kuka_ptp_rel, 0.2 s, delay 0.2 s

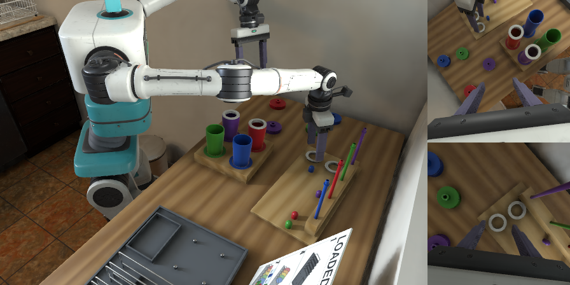R joints 94 17 -114 44 -74 70 30, 662 -218 904, 13 -1 -99, -9 -100 0, 76. L joints 107 28 -98 89 -72 76 -12, 508 55 1049, 8 -25 -97, -95 -31 0, 80. Torso joints 385. Base. Camera 194 -978 1578, 13 77 -62, 99 -16 1

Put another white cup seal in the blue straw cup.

R: PTP_REL {A1 0.01, A2 0.04, A3 0.00, A4 0.05, A5 -0.01, A6 -0.01, A7 0.01}
